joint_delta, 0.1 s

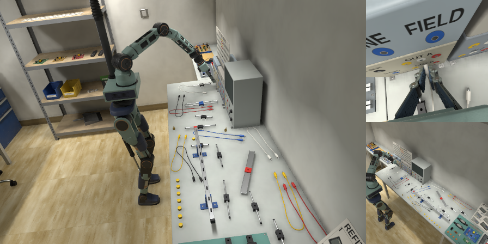R joints -37 64 -7 75 -32 20 64, 669 323 63, 49 0 -87, 0 -100 0, 11. Torso joints 444. Base. Camera 387 -1681 994, 0 84 -55, 99 -6 -10

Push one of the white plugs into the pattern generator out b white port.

R498497500505501502501489 B500500500
